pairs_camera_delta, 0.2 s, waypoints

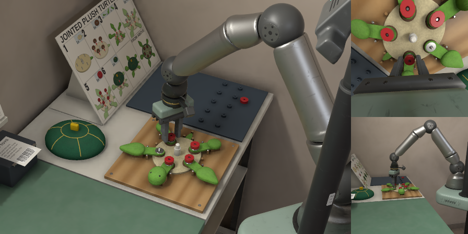R -12 52 1690, -6 79 61, -83 30 -47, 33. Base. Camera 1104, 6 -79 -61

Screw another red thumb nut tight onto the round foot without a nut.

position x=+0 y=+0 z=+0 rotation rx=+0.1 ry=-1.8 rz=-1.4
